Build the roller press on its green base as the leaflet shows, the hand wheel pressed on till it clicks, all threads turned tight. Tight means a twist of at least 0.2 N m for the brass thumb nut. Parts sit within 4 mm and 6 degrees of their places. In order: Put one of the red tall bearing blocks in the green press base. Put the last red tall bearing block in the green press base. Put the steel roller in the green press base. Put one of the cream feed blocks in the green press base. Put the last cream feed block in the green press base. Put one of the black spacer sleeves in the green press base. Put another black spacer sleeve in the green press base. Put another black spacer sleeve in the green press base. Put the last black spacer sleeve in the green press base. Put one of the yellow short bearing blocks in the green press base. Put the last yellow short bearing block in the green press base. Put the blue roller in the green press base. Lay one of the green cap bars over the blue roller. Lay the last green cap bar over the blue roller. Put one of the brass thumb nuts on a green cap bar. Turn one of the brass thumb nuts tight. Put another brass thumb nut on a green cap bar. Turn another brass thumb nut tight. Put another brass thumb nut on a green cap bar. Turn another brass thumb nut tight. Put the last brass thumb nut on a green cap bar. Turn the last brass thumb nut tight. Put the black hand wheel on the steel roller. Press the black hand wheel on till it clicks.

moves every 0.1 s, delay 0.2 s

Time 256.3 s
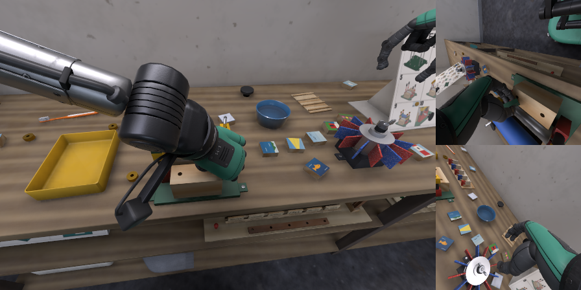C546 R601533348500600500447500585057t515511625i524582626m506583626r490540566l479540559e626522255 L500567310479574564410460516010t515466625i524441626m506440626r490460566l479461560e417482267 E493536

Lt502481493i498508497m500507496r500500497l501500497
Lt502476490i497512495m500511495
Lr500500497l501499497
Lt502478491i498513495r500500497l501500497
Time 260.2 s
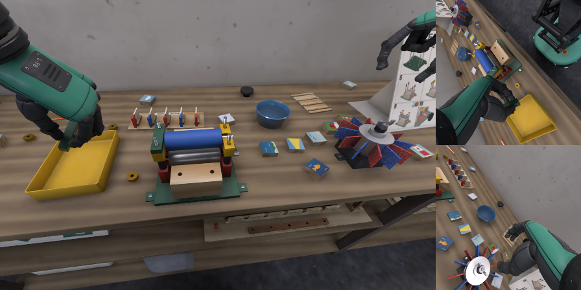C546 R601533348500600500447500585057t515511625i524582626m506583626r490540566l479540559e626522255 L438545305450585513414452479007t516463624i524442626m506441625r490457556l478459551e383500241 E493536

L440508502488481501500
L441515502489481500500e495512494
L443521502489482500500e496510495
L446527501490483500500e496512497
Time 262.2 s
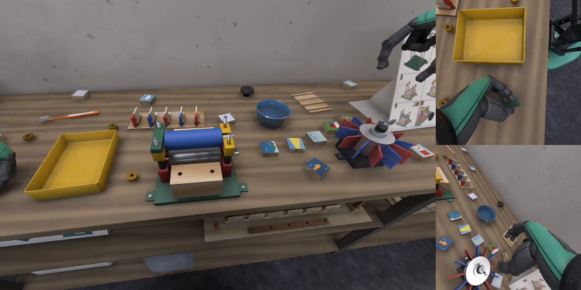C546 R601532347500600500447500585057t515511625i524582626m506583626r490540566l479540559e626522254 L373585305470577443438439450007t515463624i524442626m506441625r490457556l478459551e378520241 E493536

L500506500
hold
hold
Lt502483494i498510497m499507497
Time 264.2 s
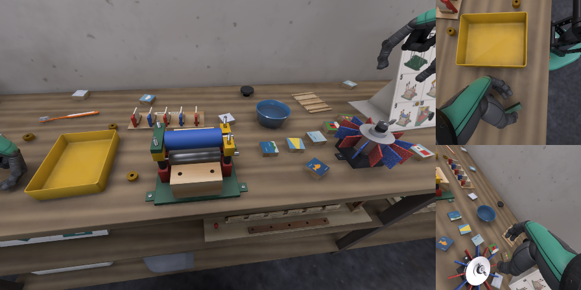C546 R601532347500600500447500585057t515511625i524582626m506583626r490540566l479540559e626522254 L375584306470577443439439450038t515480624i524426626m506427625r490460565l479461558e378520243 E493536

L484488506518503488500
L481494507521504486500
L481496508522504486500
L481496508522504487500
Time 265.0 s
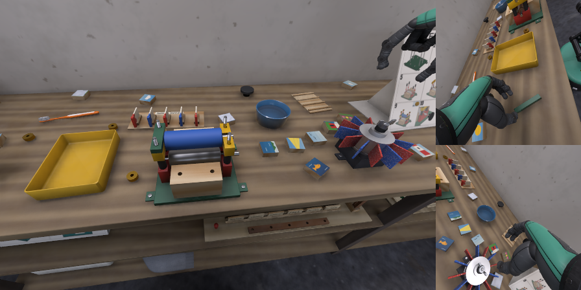C546 R601532348500600500447500585057t515511625i524582626m506583626r490540566l479540559e626522255 L364575314495600492421491439038t515480624i524426626m506427625r490460566l478461559e375524230 E493536

L498499501
hold
hold
L503503494500499500500
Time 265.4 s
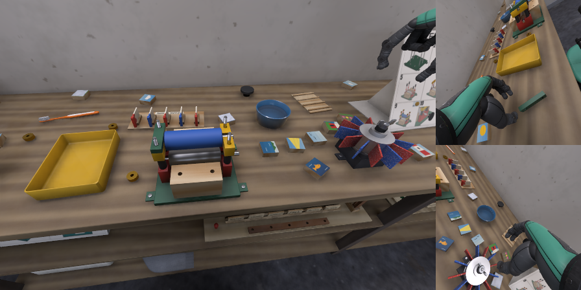C546 R601532347500600500447500585057t515511625i524582626m506583626r490540566l479540559e626522254 L362575316500600500420500440038t515480624i524426626m506427625r490460566l478461559e375525229 E493536

L505507487500498500500
L507510481500497500500
L509511478500496500500
L507513481
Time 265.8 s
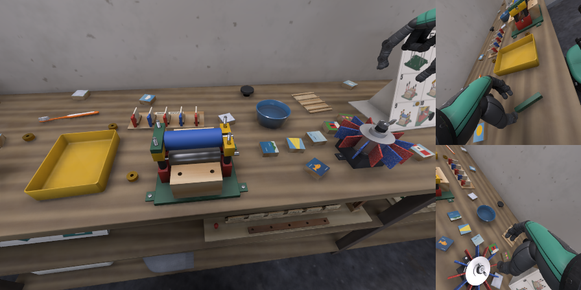C546 R601532347500600500447500585057t515511625i524582626m506583626r490540566l479540559e626522254 L364577312500600500421500439038t515480624i524426626m506427625r490460566l478461559e374526226 E493536

L504514485500498500500
L501514492
L499513495
L497508497
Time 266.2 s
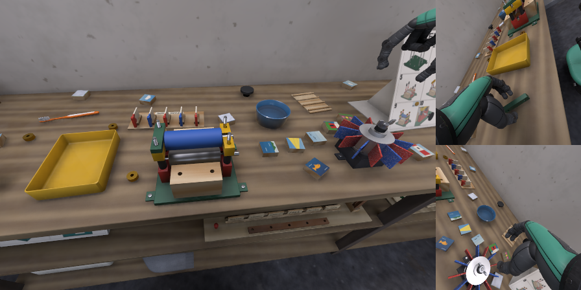C546 R601532348500600500447500585057t515511625i524582626m506583626r490540566l479540559e626522255 L366582305500600500423500436038t515480624i524426626m506427625r490460566l478461559e374529216 E493536

L496503496
L496499496
L496497496
L495497497
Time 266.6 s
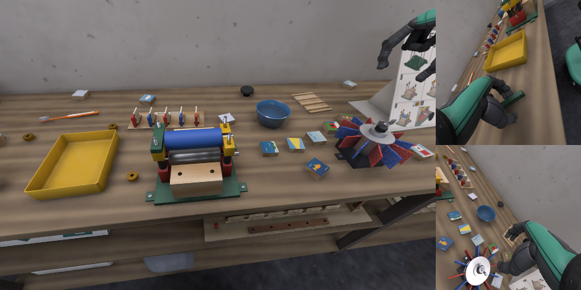C546 R601532347500600500447500585057t515511625i524582626m506583626r490540566l479540559e626522254 L365585304500600500423500436038t515480624i524426626m506427625r490460566l478461559e374530215 E493536

L495498497
L496498497
L496498496
L496498496
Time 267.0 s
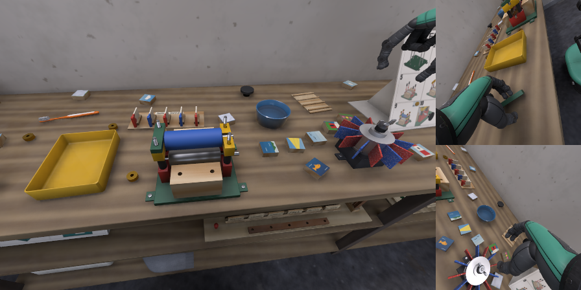C546 R601532347500600500447500585057t515511625i524582626m506583626r490540566l479540559e626522254 L363585303500600500424500436038t515480624i524426626m506427625r490460566l478461559e374530214 E493536

L497498497
L498493500
L499489504
L498488511
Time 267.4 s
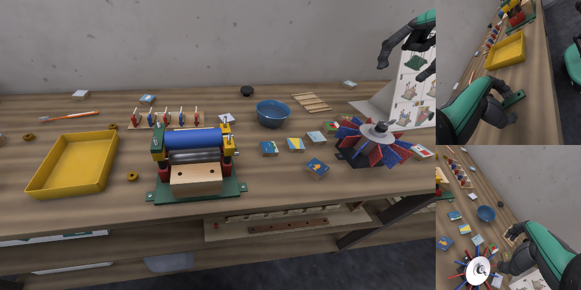C546 R601532347500600500447500585057t515511625i524582626m506583626r490540566l479540559e626522255 L362584301500600500423500436038t515480624i524426626m506427625r490460566l478461559e374530214 E493536

L497491517
L496494518
L496496515
L498497508
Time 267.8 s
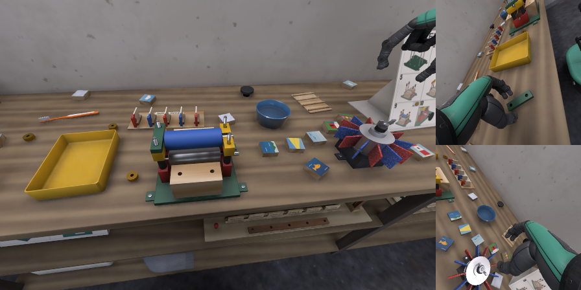C546 R601532348500600500447500585057t515511625i524582626m506583626r490540566l479540559e626522255 L361580305500600500423500436038t515480624i524426626m506427625r490460566l478461559e374529218 E493536

hold
hold
L500506501
L501513502
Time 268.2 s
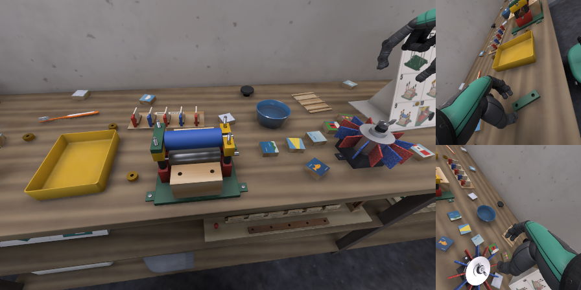C546 R601532347500600500447500585057t515511625i524582626m506583626r490540566l479540559e626522254 L360579309500600500423500436038t515480624i524426626m506427625r490460566l478461559e374527222 E493536

L501519502
L501520501
L501518500501500500500
L500514499
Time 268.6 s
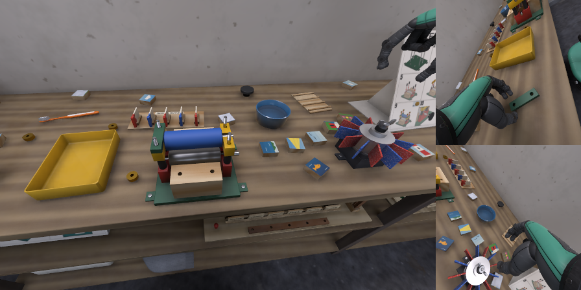C546 R601532347500600500447500585057t515511625i524582626m506583626r490540566l479540559e626522254 L360584310500600500423500436038t515480624i524426626m506427625r490460566l478461559e374528223 E493536

L500508499
hold
L500501500
hold
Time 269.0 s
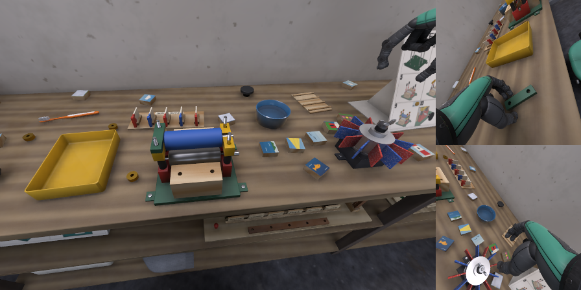C546 R601532348500600500447500585057t515511625i524582626m506583626r490540566l479540559e626522255 L360589310500600500423500436038t515480624i524427626m506427625r490460566l478461559e374529223 E493536

Lt500497500i500504500m500503500
L500502500t500495500i500506500m500505500
L500503501t500495500i500507500m500505500
Lt500495500i499507499m500505500
Lt500496500i499508499m500505500
Lt500496500m500505500
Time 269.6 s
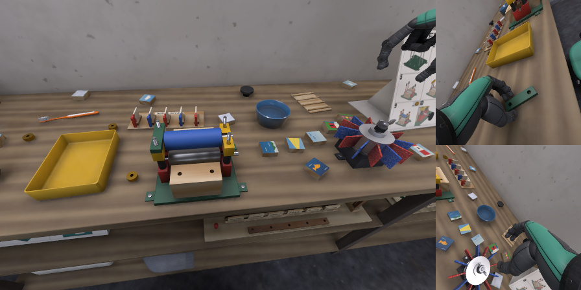C546 R601533348500600500447500585057t515511625i524582626m506583626r490540566l479540559e626522255 L361589311500600501423501436029t515475624i524431626m506432625r490460566l478461559e374529224 E493536

Lt500496500i500505500m500505500
Lt500496500i500499500m500505500
Lt500499500i500501500m500501500
Lt500489497i499505499m500504498r500500499l501500499
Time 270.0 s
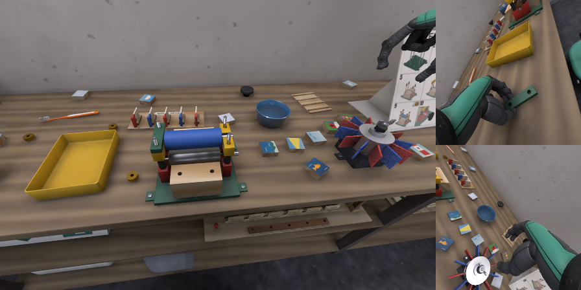C546 R601533348500600500447500585057t515511625i524582626m506583626r490540566l479540559e626522255 L361589311500600501424500436020t515472625i524437626m506437626r490460566l478461559e374529224 E493536

Lt502479493i499511497m500509496r500500497l501500497
Lt503471489i498514495m499513494
Lt503473490r500500497l501500497
Lt503473490i498514495m499514494r500500497l500500498
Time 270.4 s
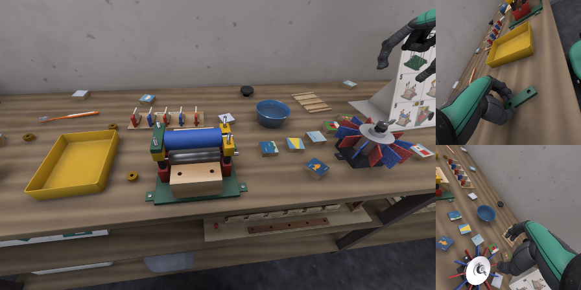C546 R601533348500600500447500585057t515511625i524582626m506583626r490540566l479540559e626522255 L361589311500600501424501436017t515470624i524438625m507438625r490460564l479461557e374529224 E493536

Ll500500498
Lr500500497l500500498
L499501499
L499491499r500500497l500499498
L500479499
